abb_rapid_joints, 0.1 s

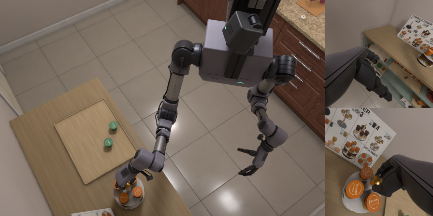R joints 24 6 87 -21 -86 46, 573 -387 191, 0 1 -100, 64 -77 0, 23, tips 15 27 124, 22 66 126, 5 64 125, -12 43 56, -28 40 51. L joints -17 -3 140 26 -86 37, 356 142 208, -2 -72 -69, -95 -20 23, 96, tips 15 12 123, 26 -105 124, 5 -106 125, -16 -106 122, -40 -102 103. Torso joints 713. Base. Camera 928 -177 1614, -49 -7 -87, -18 98 2
T_ROB_R: MoveAbsJ [23.9,5.8,87.4,-21.4,-86.0,46.1], vmax, fine, tool0;
T_ROB_R: g_MoveTo 22.9;
T_ROB_R: Set_thumb [15.4,27.1,124.2];
T_ROB_R: Set_index [22.1,65.9,125.9];
T_ROB_R: Set_middle [5.0,64.1,124.6];
T_ROB_R: Set_ring [-11.8,42.6,55.6];
T_ROB_R: Set_little [-27.7,40.0,50.7];
T_ROB_L: MoveAbsJ [-17.0,-2.9,140.4,25.6,-86.3,37.2], vmax, fine, tool0;
T_ROB_L: g_MoveTo 96.0;
T_ROB_L: Set_thumb [15.0,12.0,123.1];
T_ROB_L: Set_index [25.9,-105.4,124.4];
T_ROB_L: Set_middle [5.0,-106.2,125.3];
T_ROB_L: Set_ring [-16.1,-106.3,121.7];
T_ROB_L: Set_little [-39.7,-102.0,103.2];
Set_torso [713.4];
Set_base [0.0,0.0,0.0];

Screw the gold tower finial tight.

T_ROB_R: MoveAbsJ [25.6,4.2,84.1,-26.2,-88.0,53.3], vmax, fine, tool0;
T_ROB_R: g_MoveTo 7.8;
T_ROB_R: Set_thumb [19.9,55.6,114.0];
T_ROB_R: Set_index [20.6,48.5,120.2];
T_ROB_R: Set_middle [5.0,52.9,120.2];
T_ROB_R: Set_ring [-11.6,42.6,55.5];
T_ROB_R: Set_little [-27.4,39.6,50.9];
T_ROB_L: MoveAbsJ [-17.1,-2.8,140.4,25.6,-86.2,37.2], vmax, fine, tool0;
Set_base [-0.1,-0.1,0.0];
